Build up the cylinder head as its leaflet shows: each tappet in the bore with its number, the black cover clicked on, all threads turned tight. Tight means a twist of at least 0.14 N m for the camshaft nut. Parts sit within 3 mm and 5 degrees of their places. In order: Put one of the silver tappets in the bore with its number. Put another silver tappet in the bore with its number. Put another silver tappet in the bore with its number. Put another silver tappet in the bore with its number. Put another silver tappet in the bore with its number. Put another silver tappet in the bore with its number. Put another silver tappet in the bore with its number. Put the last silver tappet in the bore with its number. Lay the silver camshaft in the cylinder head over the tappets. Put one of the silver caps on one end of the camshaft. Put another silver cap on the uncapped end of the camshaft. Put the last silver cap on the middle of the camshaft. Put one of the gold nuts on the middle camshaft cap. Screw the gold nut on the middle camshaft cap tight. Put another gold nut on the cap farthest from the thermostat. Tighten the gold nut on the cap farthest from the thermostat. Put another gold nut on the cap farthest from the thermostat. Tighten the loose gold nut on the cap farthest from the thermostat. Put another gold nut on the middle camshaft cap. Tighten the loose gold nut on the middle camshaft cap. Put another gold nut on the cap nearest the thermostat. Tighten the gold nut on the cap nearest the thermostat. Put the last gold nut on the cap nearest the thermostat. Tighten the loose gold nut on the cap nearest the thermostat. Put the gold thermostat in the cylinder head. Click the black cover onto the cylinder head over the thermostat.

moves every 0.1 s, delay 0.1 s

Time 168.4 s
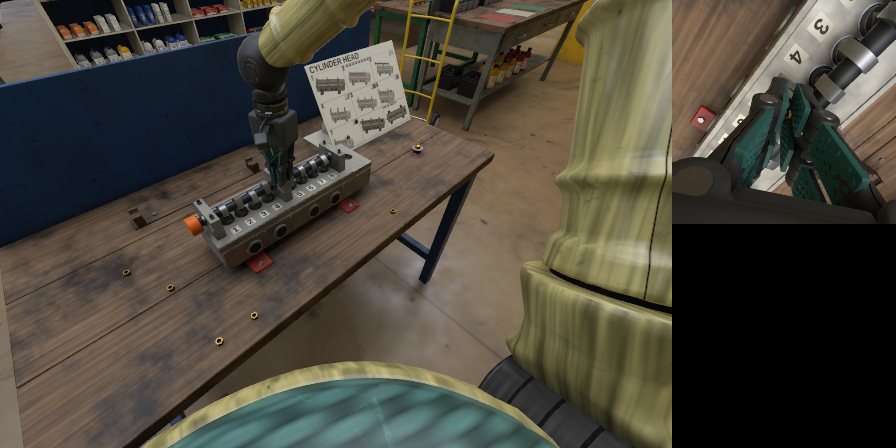C547 R466597381500600499421500561006e553470335

R500499500500556500500e464477470
R500499500500549500500
R500499500500534500500
R500499500500519500518e487494489
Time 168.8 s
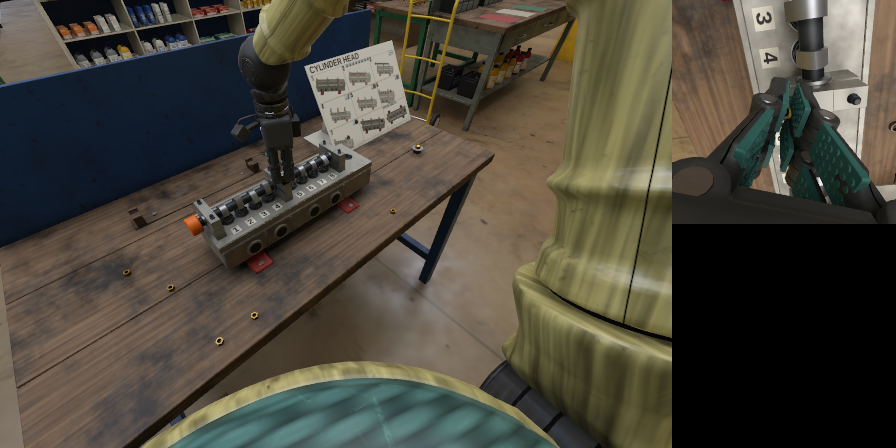C547 R466597381499600500475500597006e542463326

hold
R500499500500501500500
hold
R500500499500489499500
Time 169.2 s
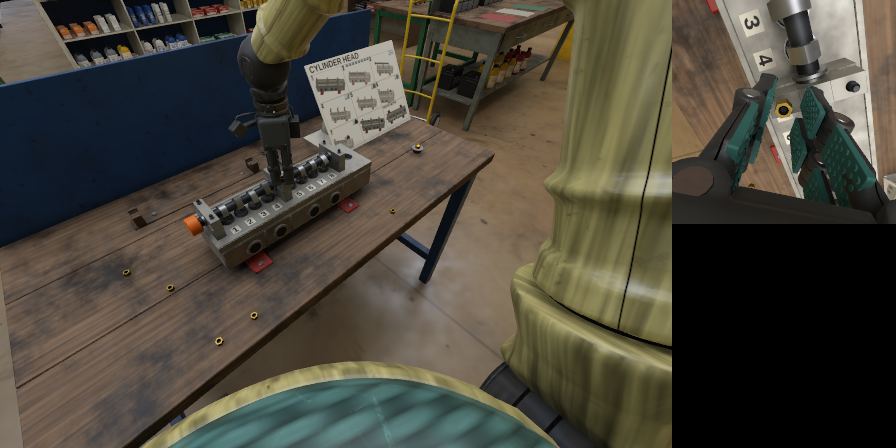C547 R466596381499600500486500599024e539462323

R500500499500466499500e524511518
R500500500500449500500
R501500501500443500500e539522531
R500500500500442500500
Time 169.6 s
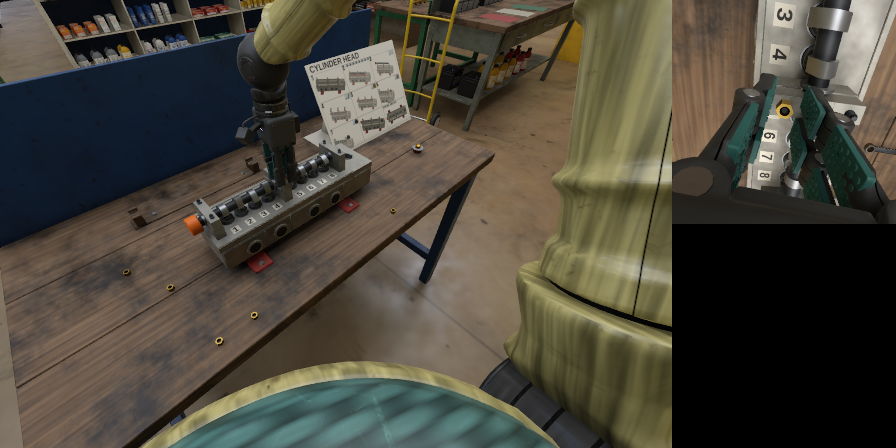C547 R466596381500600499427500569024e551468333

R499500500500443500500e534526529
R499500500501442500500e531529528
R500501500501442500500
R500501500500443499500e524529524
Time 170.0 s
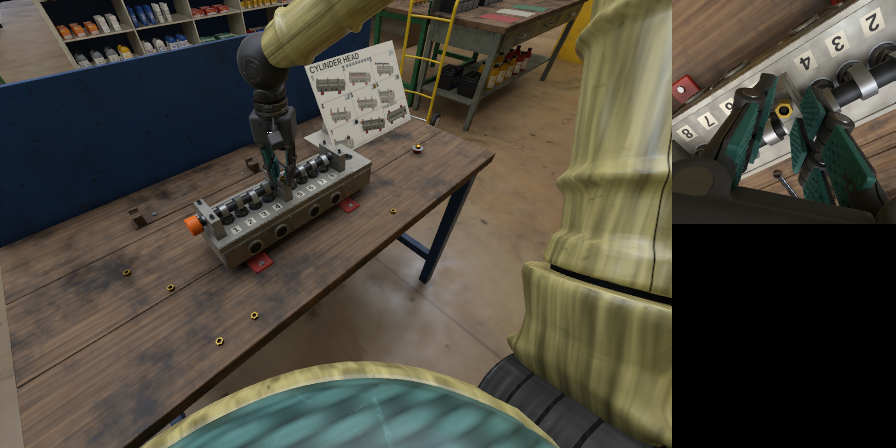C547 R466596381500600500400500499024e562477342

R499500499500443499500
R499500500500443500500e520528520
R500500500500444500500e518527519
R500500500500445499500
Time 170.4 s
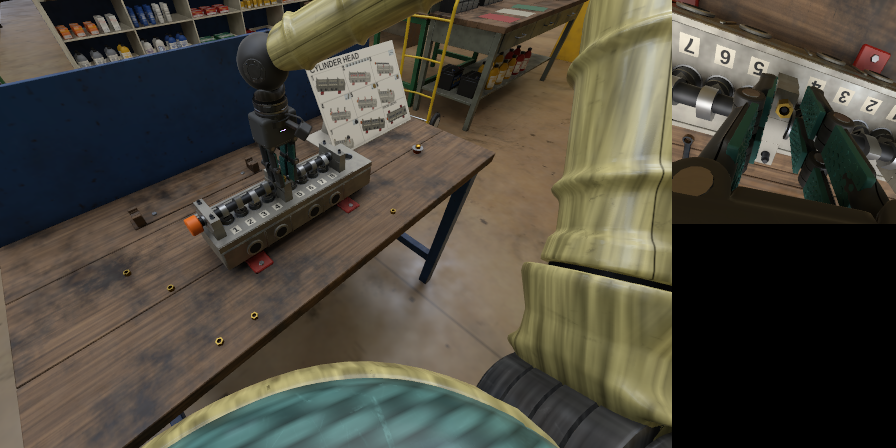C547 R466596381500600500445500417024e574492353

R499501499500446499500e512524515
R499501499500446500500
R500500500500447500500e511523512
R500499500501447500500
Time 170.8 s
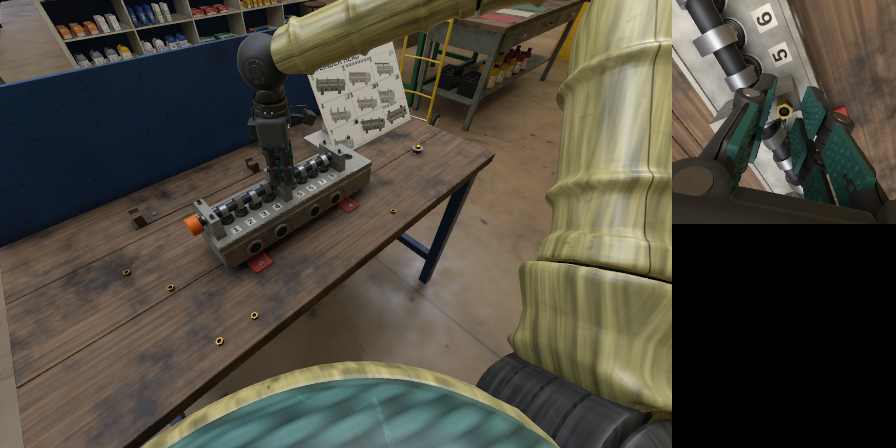C547 R466596381500600500513500401024e578500358

R500500499500448500500e508520510
R499500499500448499500e507521511
R500501500501448499500
R500501500500448500500e506518508
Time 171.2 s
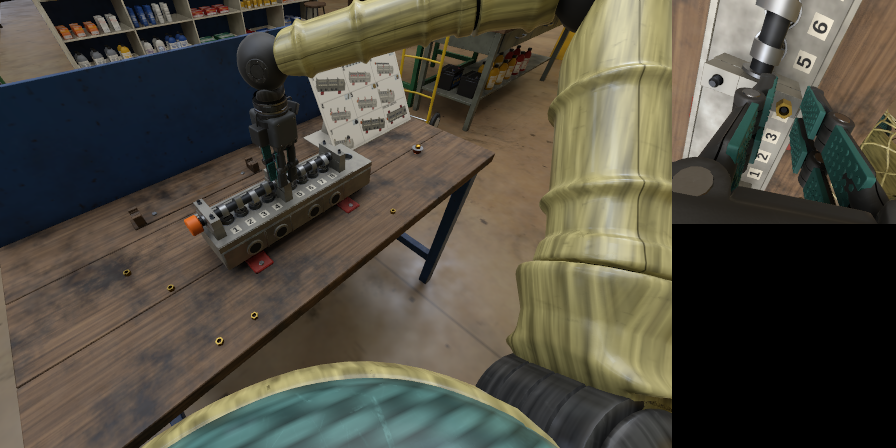C547 R466596381500600501586500449024e582510363

R499500499500448500500
R500500500500448500500e505517507
R500500500500448499500
R500500500501447499500e503516507
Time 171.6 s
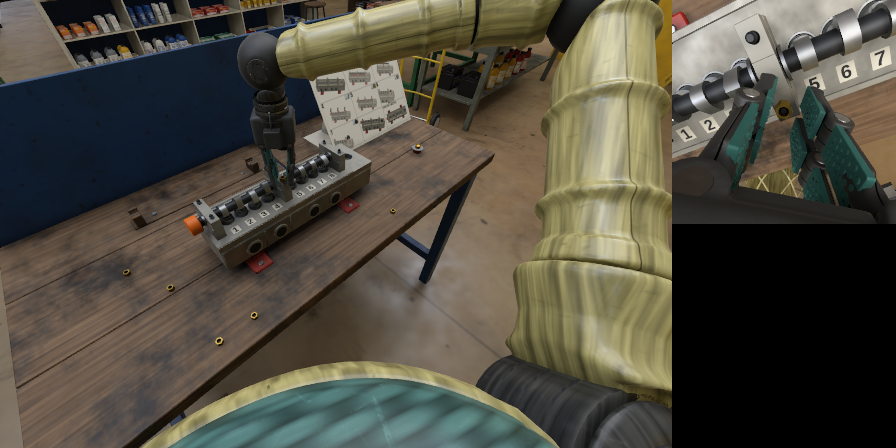C547 R466596381500600500599500516024e584516366

R499500499501454500500
R500500499500474500500
hold
hold
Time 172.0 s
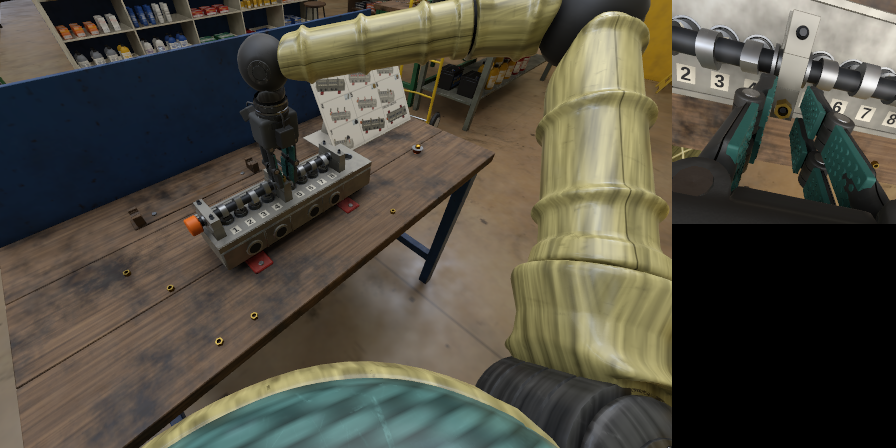C547 R466596381500600500577500564024e585521368

hold
R499500500
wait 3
R499500500500500500476
hold
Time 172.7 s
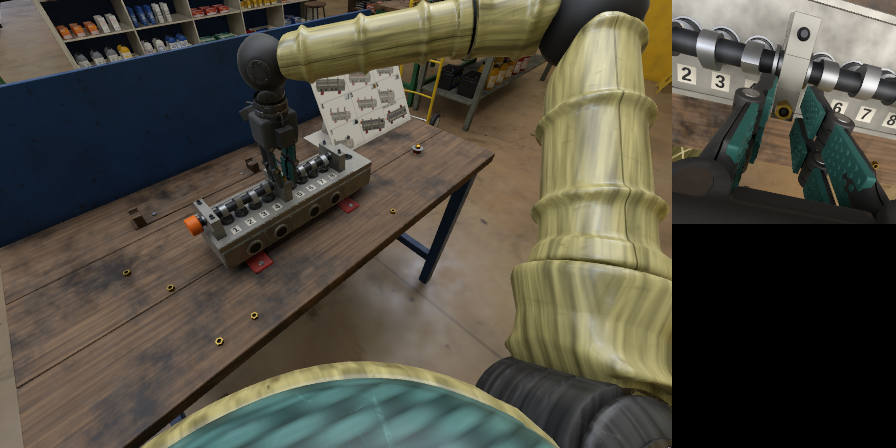C547 R466597381500600500577500563024e585521368

hold
hold
R499499500500507500500
R499499500500527500500e499495498
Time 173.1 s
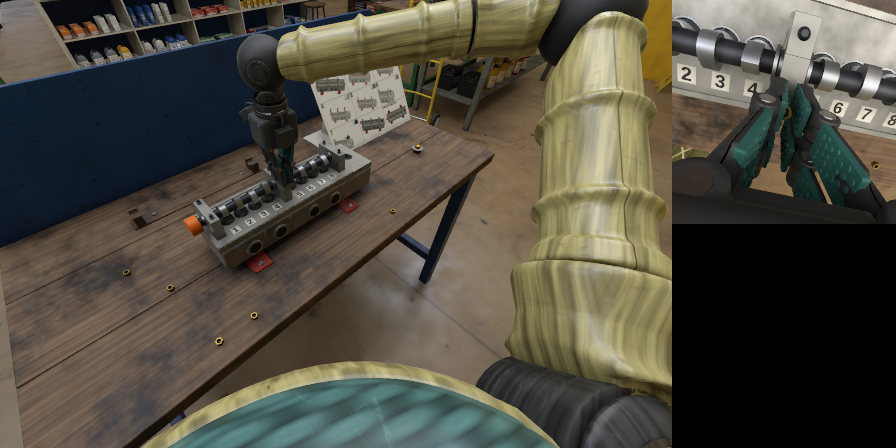C547 R466597381500600500578500562006e584521368

R499499500500544501500
R499499500500551501500e497486494
R499499500500552501500
R499499500500553500500e496483493
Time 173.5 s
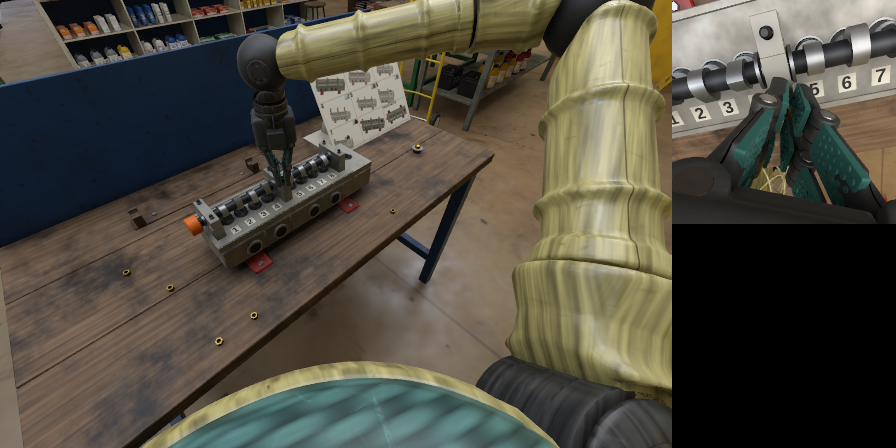C547 R466597381500600500599500513006e583517366

R499499500500553500500
R499499500500554500500e494482492
R499499500500554501500
R499499500500553501500e494481490
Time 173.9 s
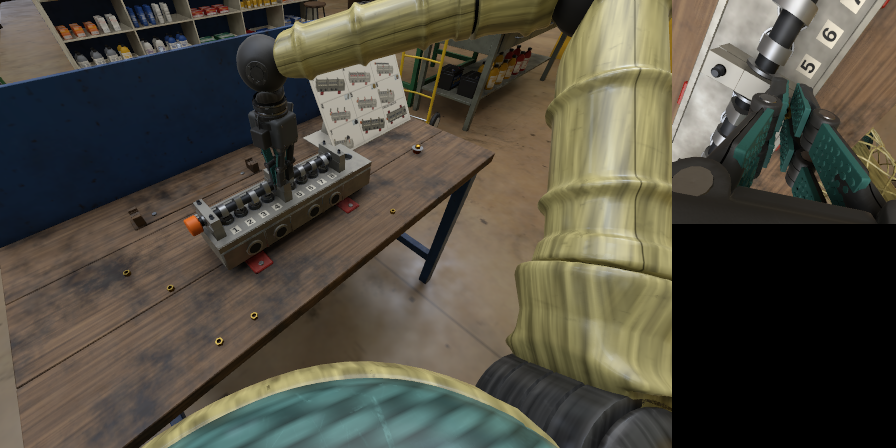C547 R466597381500600500571500430006e581507362

R499499500500553500500
R499499500500554500500e492480489
R499499500500553501500
R499499500500554501500e490478487
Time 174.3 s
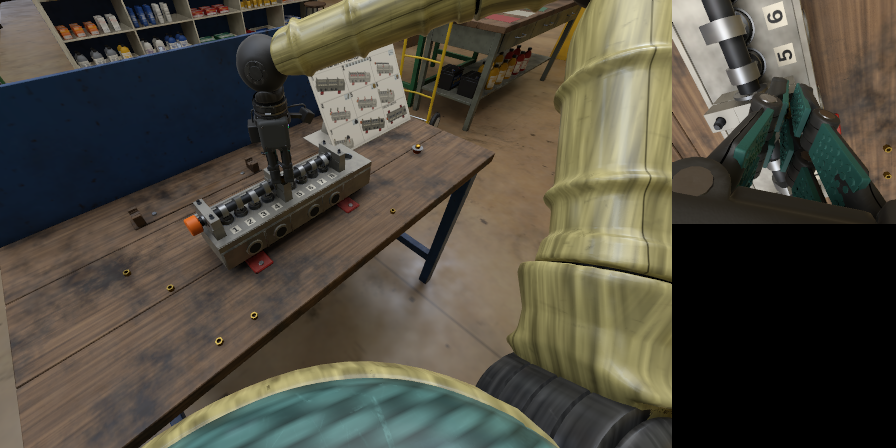C547 R466597381501600500498500400006e577498357

R499499500500555501500
R499499500500556501500e486475484
R499499500500556500500
R499498500500556500500e482474481
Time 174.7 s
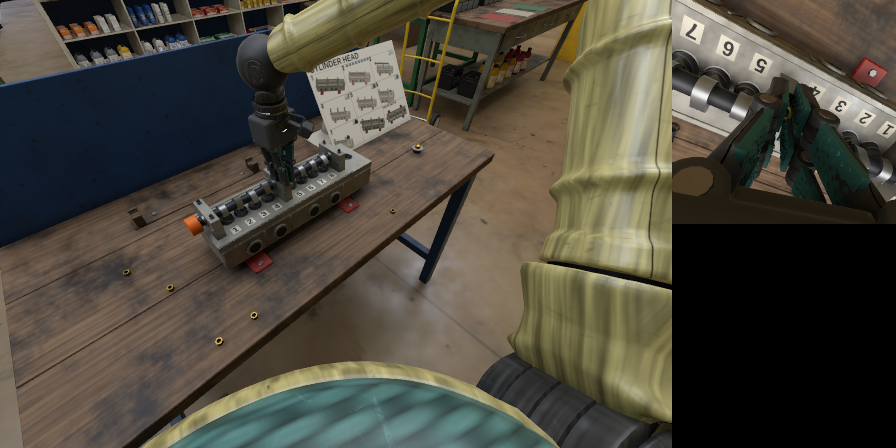C547 R466597381500600500424500435006e570487350

R499498500500556501500
R499498500500555501500e478473478
R499498499500556500500
R499498499500556500500e472473474
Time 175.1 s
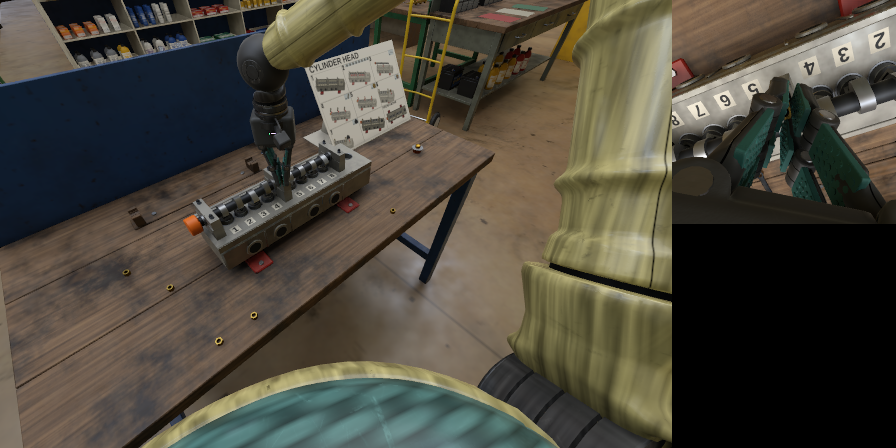C547 R466597381500600500400500503006e563479344

R499498499500556500500
R499498499500556500500e466476472
R499498499500556500500
R499498500500548500500e469482475
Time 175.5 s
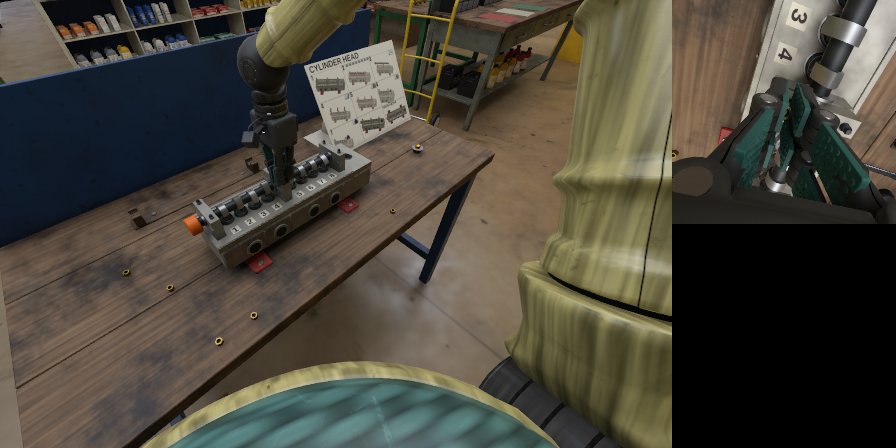C547 R466597381500600500437500577006e550468332

R499498500500532500500
R499498500500517500518
R499498500500507500500
hold
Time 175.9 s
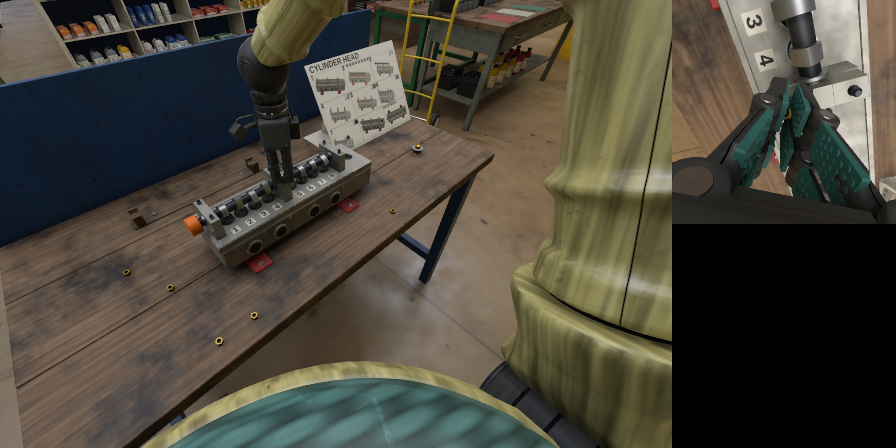C547 R466597381500600500484500599008e540462324

hold
R501500499500486500500
R500500499500463500500e527513520
R500500500500448500500e537520529
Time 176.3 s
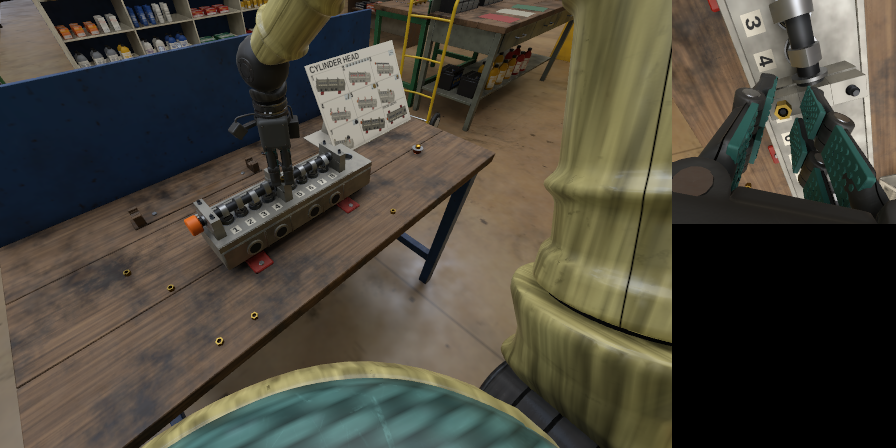C547 R466597381500600500478500597024e541463325

R501501501500443500500e538524531
R500501500500442499500e535526530
R499500499501442499500
R499500500500443500500e530528527
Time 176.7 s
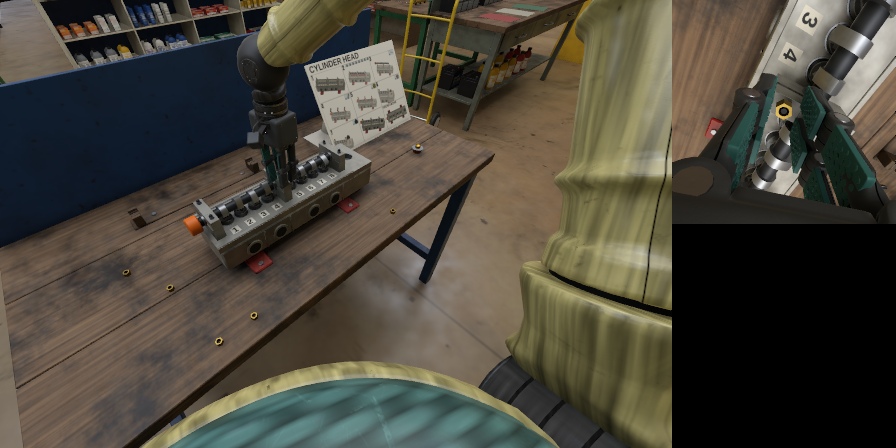C547 R466596381500600500408500539024e560475340

R500500500500443500500
R500501501500443500500e524529524
R499500499500442499500e522530523
R499500499500443499500
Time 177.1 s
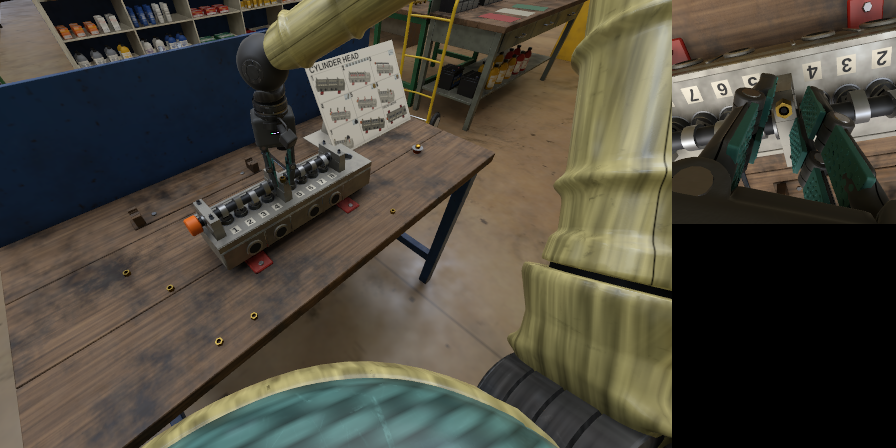C547 R466597381500600500411500455024e571488350

R500501500500444500500e516526517
R500500500500446500500e515526516
R500500500501446500500
R499500500501446500500e511522513
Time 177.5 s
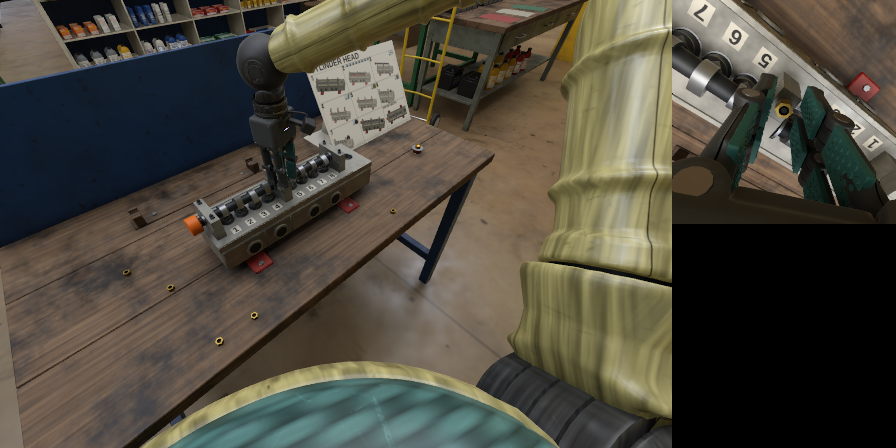C547 R466596381500600500475500403024e577498357

R499500499500446499500
R500500499500447499500e508521511
R499500500500447500500
R500501500500448500500e507520509
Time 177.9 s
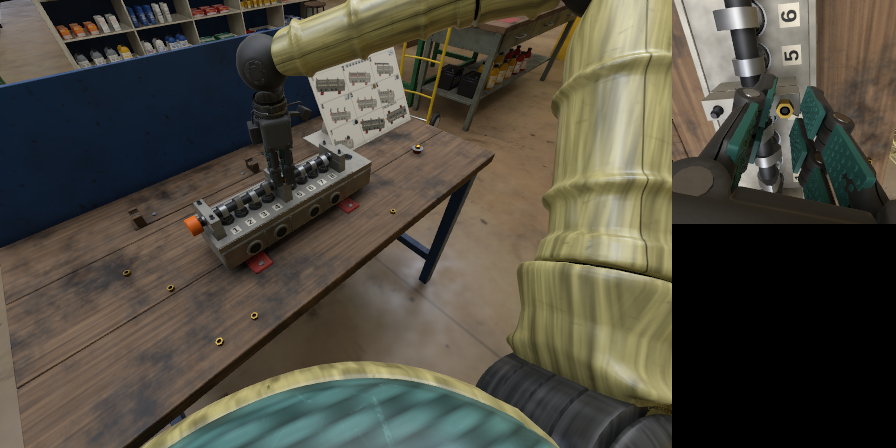C547 R466597381500600500544500410024e580505361

R500500500500448500500e506519509
R500500499500448499500e505519509
R500500499501448499500
R499501499500448500500e504516507
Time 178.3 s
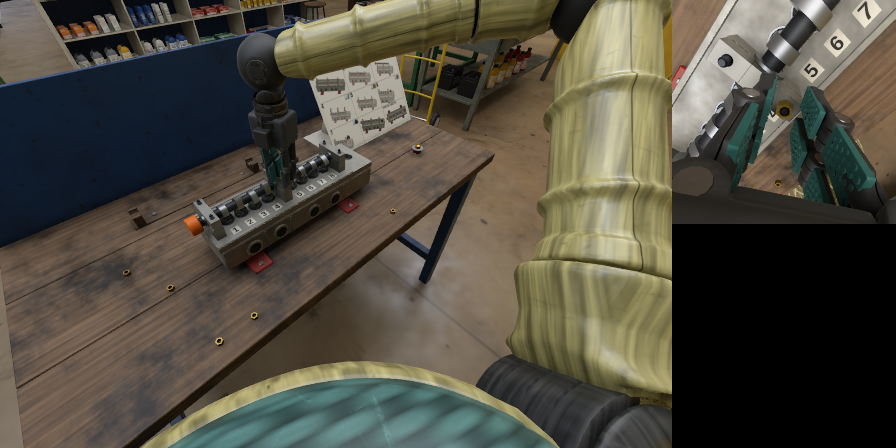C547 R466597381500600500598500478024e583515365

R499500500500448500500
R500500500500448500500e504516506
R500500500500456500500
R500500500500476500500
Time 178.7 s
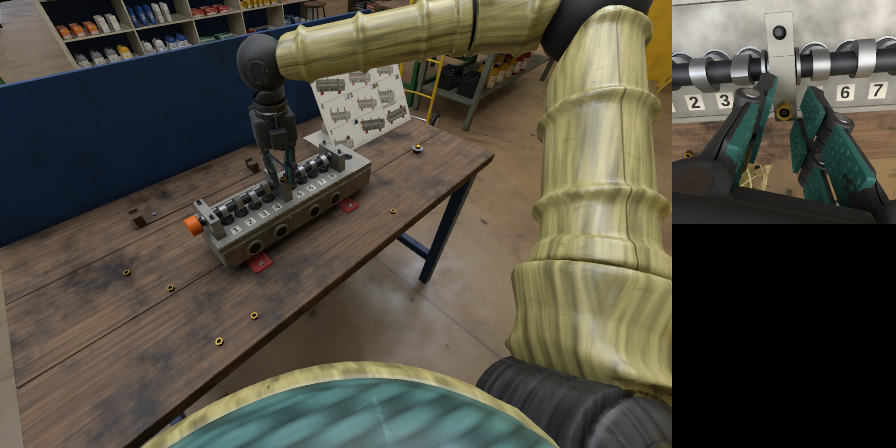C547 R466597381500600500589500546024e584520368

hold
hold
hold
R499500499500500500476
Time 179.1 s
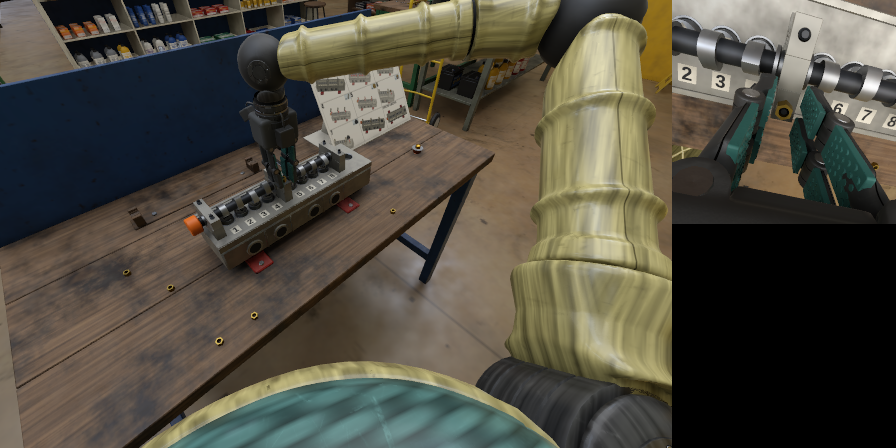C547 R466597381500600500577500564024e585522368

hold
hold
R499499500
R499499500500508500500e500500500
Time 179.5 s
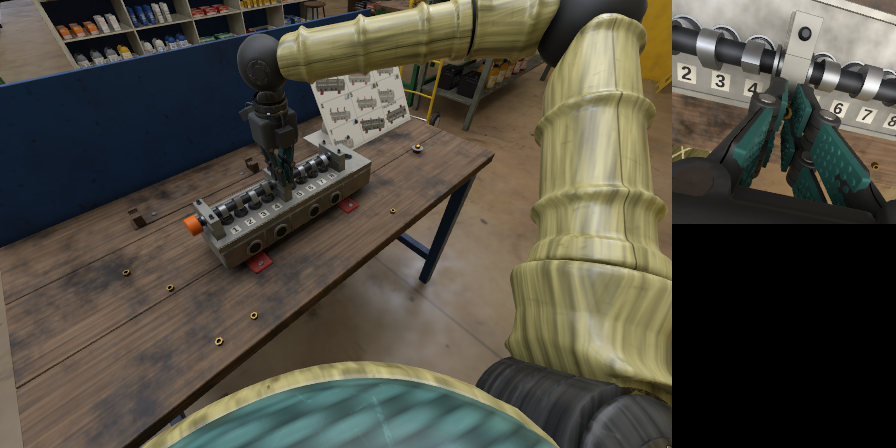C547 R466597381500600500577500564007e585522368

R499499500500528500500
R499499500501545500500e497487495
R499499500500551500500
R499499500500552500500e496485494
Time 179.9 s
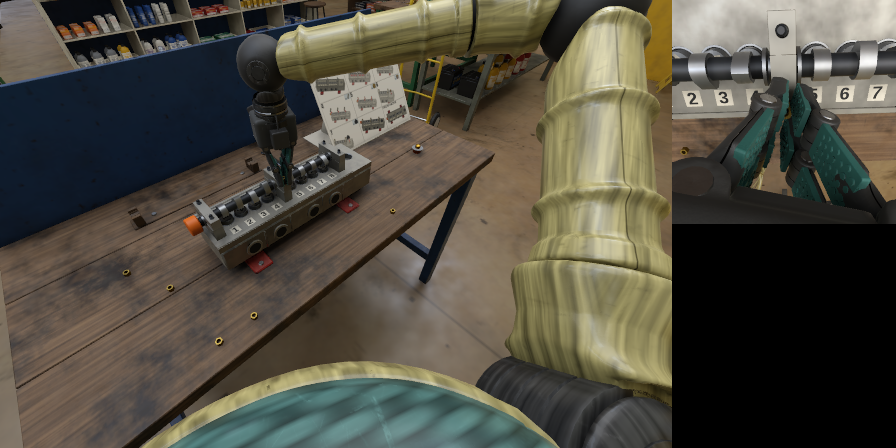C547 R466597381500600500595500531006e584519367

R499499500500553500500
R499499500500554501500e495484493
R499499500500554501500
R499499500500554500500e494481491
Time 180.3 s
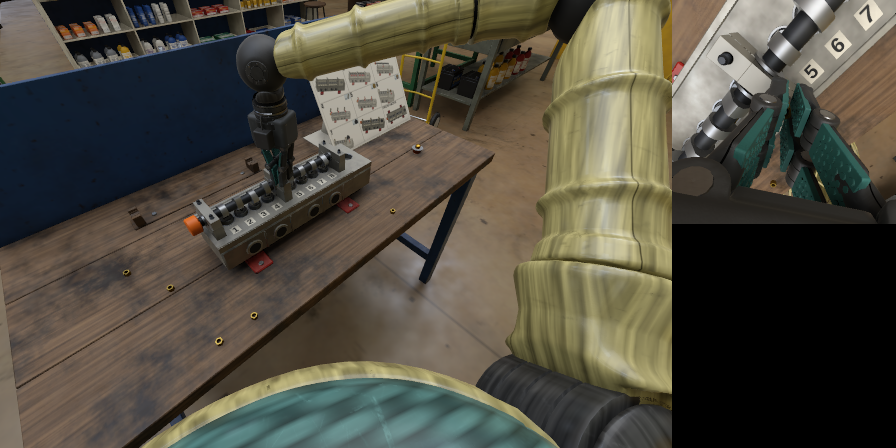C547 R466597381500600500589500454006e582512364

R499499500500554500500
R499499500500553500500e493481490
R499499499500553501500
R499499499500554501500e492480489
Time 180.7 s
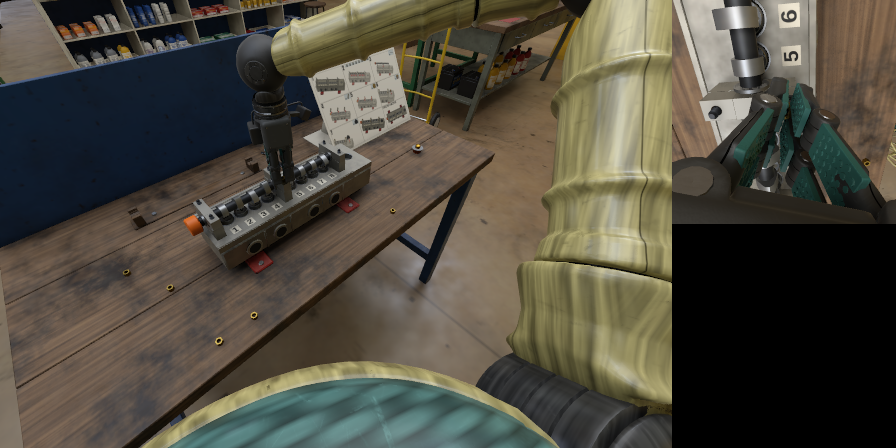C547 R466597381501600500527500404006e579503360

R499499499500554501500
R499499499500554501500e489478487
R499499499500553501500
R499499499499553501500e486476484
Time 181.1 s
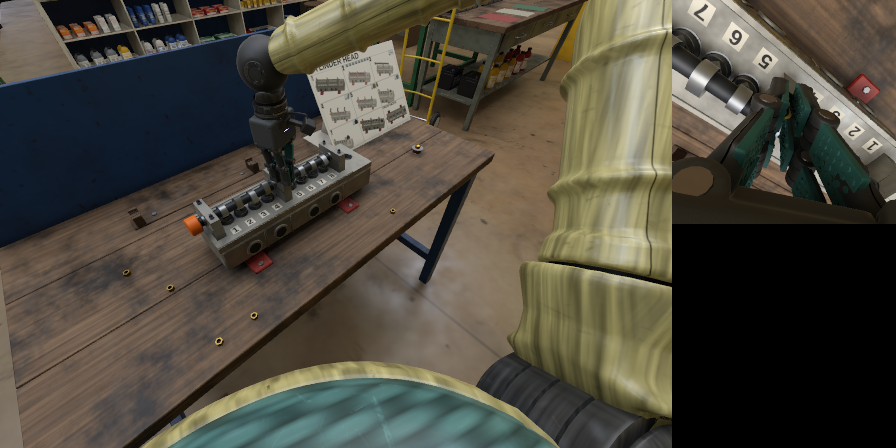C547 R466597381500600500448500415006e575494355

R499499499499554501500e484476483
R499499499500554500500e482475481
R499499499500554500500
R499499499500553500500e477474478
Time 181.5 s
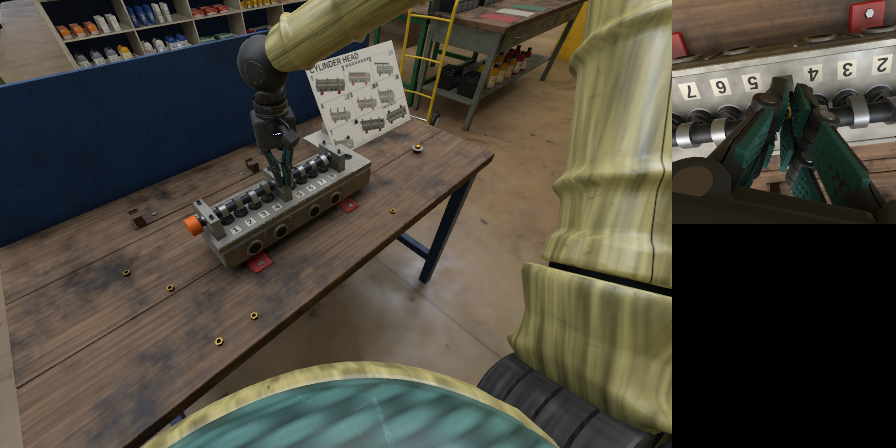C547 R466597381500600500402500480006e567483347

R499499499500553500500
R499499499500552501500e473475476
R499499499500546500500
R499499499500538500500e478484481
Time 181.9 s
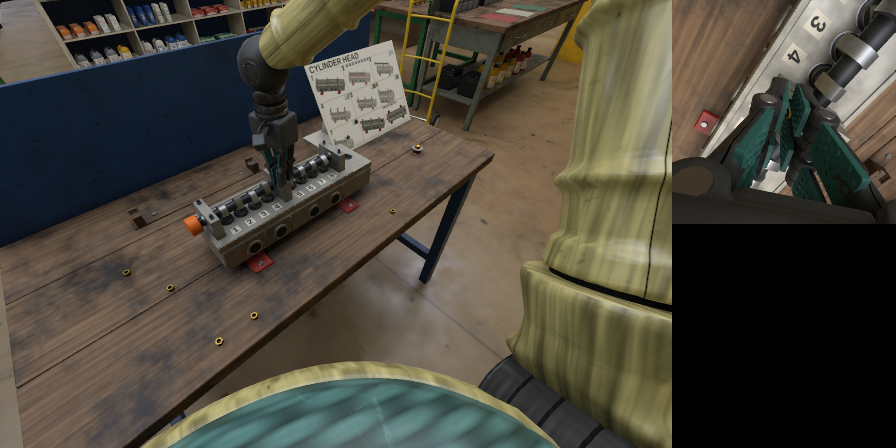C547 R466597381500600500422500563006e553470335

R499498499500529500500
R499498499500520500500
R499498499500511500500
hold
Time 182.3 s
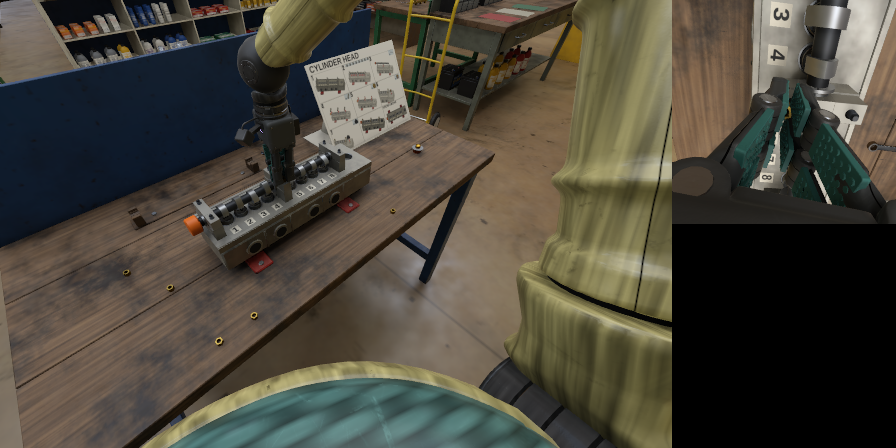C547 R466597381500600500449500586006e549467331

hold
R499498499500495500500
R499498499500490500518
R499498499500491500500
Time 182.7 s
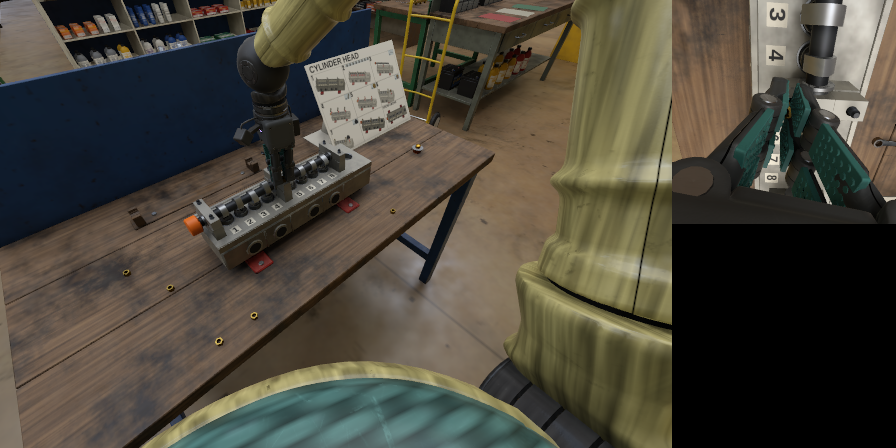C547 R466597381500600500450500587006e548466330

hold
hold
R500499500
R500492500
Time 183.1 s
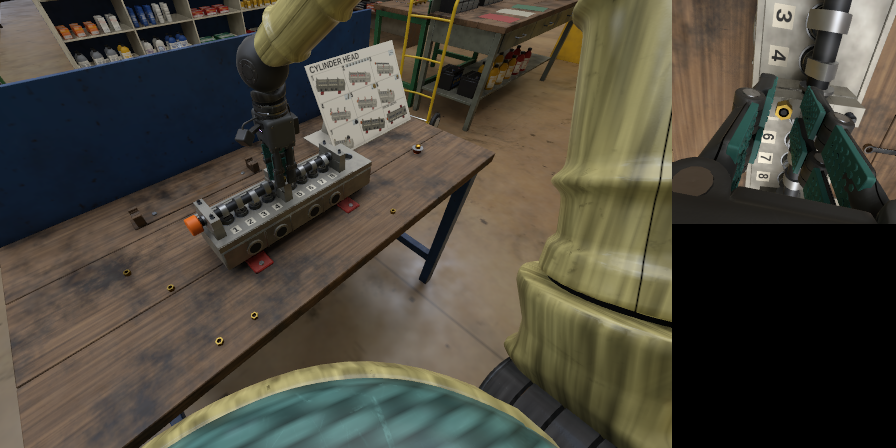C547 R466597381500600500444500583024e549467331

R500484497500497500500e511498496
R498481487500487500500e517499497
R496485477500477500500e519500499
R495497471500470500500e516504504
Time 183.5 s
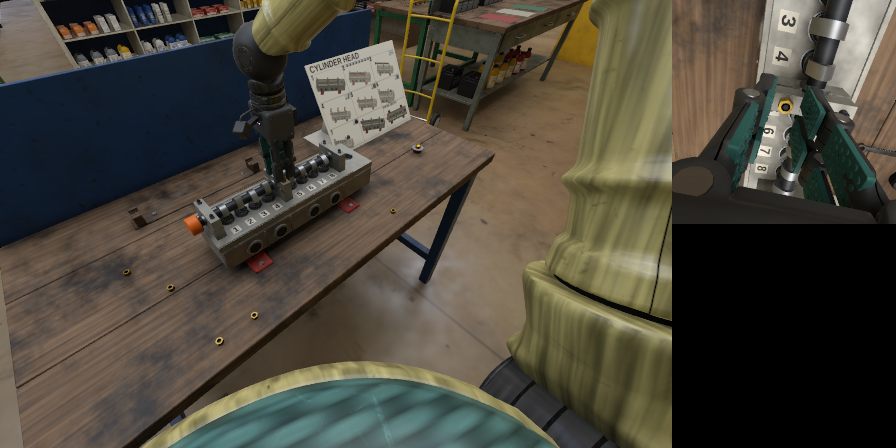C547 R465591379500600500437500578024e554466330

R494508468500467500503e512508509
R494515467500466500500e508510512
R494517467500466500500e505511514
R494519467499466500500e502512515
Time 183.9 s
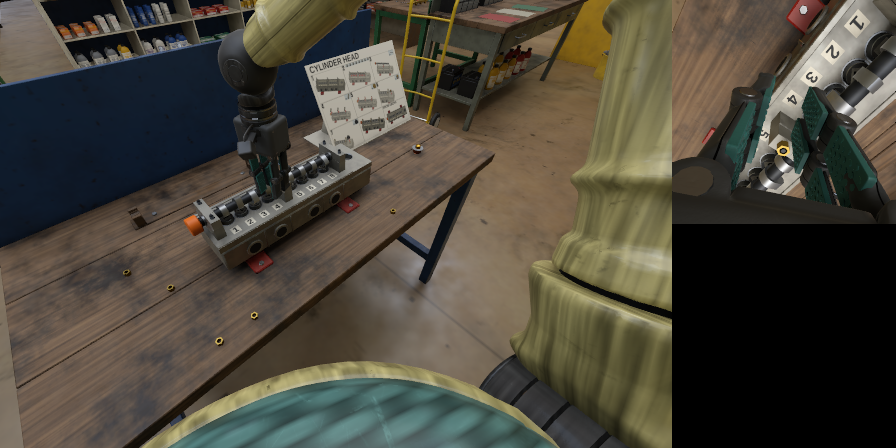C547 R463593365500600500408499539027e559469332

R494520467499466499500e499513516
R494521467500466500500e497514516
R494521467500466500500e495513516
R495521467500467500503e492513516
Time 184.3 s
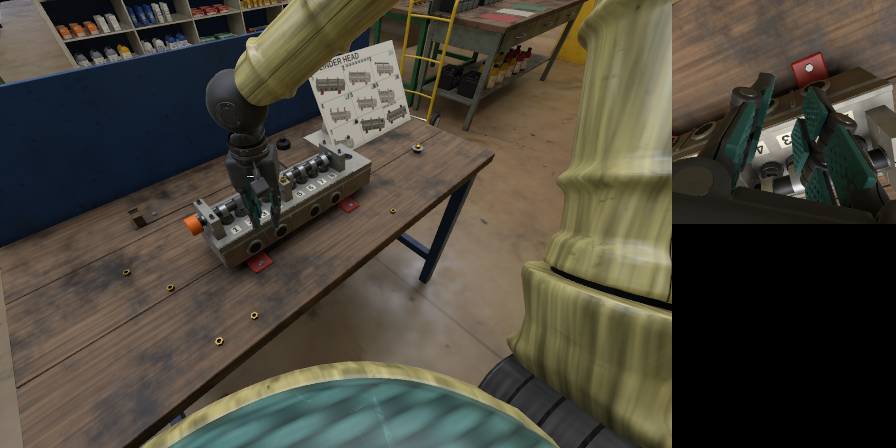C547 R461602350500600500401500488027e558474339

R495522467499467500500e490514517
R494522467499466500500e487514516
R494521467500466500500e484514515
R494522466500466500500e481514515
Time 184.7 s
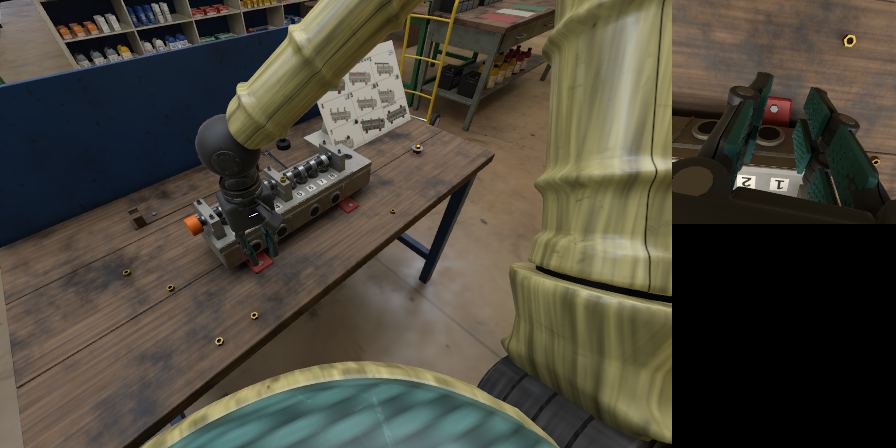C547 R458612334500600500424500435030e551481347

R495522467500467500500e478514514
R495523467500467500500e475514513
R495524468500468500500e472515512
R496524477499476500500
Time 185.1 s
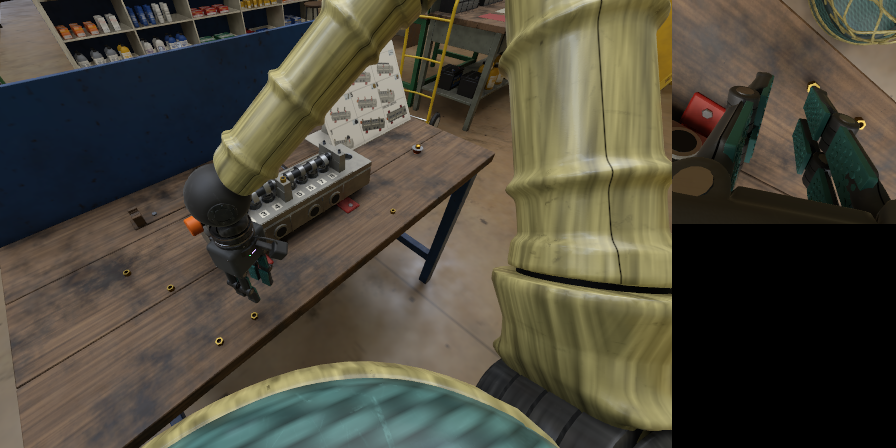C547 R456622320500600500465500406030e539487352

R497522487499486500500
R499514494500494500500
hold
hold
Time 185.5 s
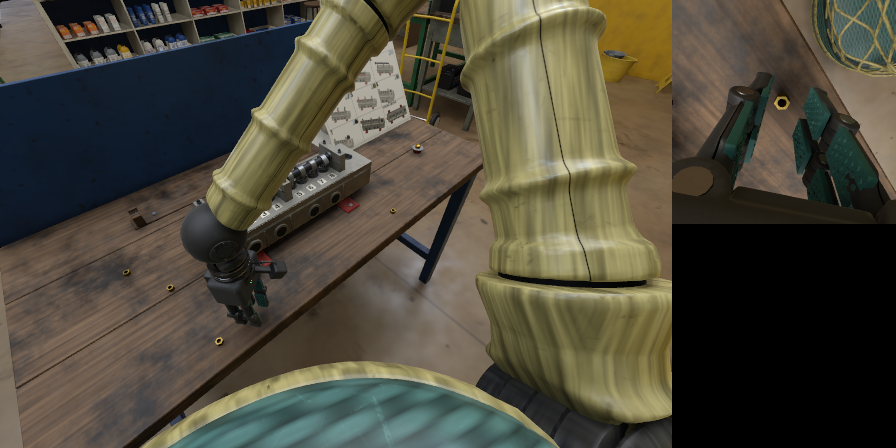C547 R455630314501600500484500401030e533489354

hold
hold
hold
R499502500500505500497
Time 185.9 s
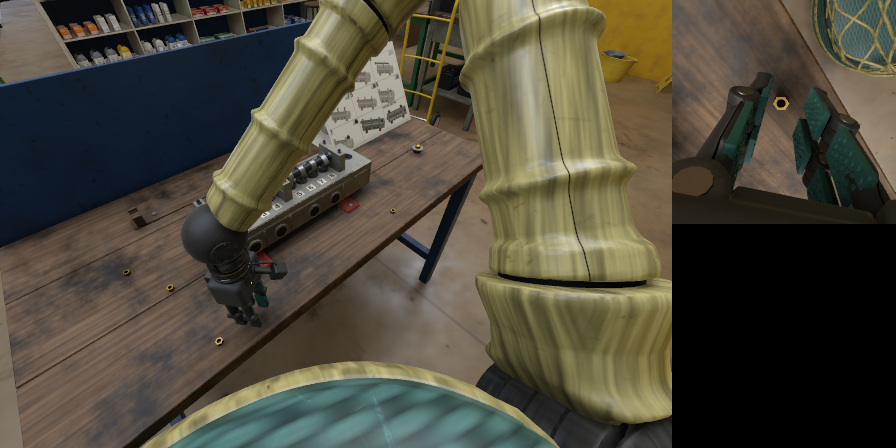C547 R455630314500600500484500401030e533489354

R499505501499511501500
R498507501499513501496
R499507501500512500495e492500499
R499508501
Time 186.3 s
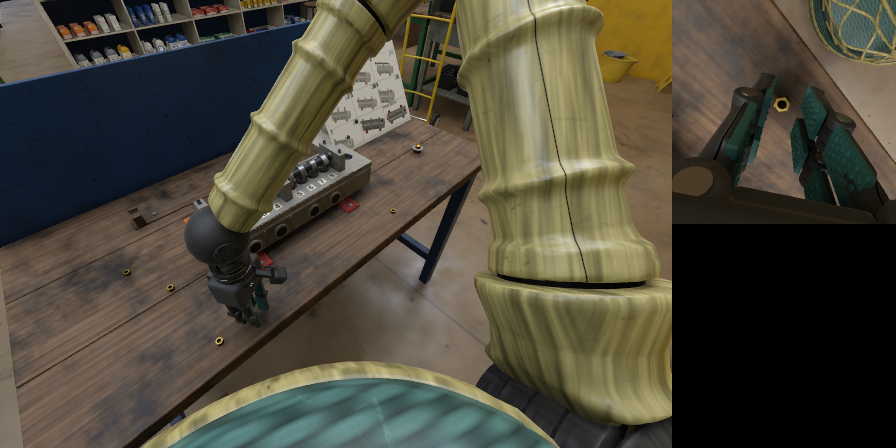C547 R454632315500600499471499404026e531489353

R500509501500502500500
R500506500
hold
hold
